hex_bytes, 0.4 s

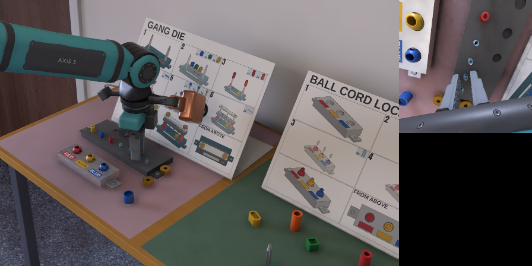R -117 803 1158, 0 100 0, 24 0 97, 18. Camera 837, 2 54 84, 100 -3 0

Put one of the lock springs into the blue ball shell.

801806804800800800F10
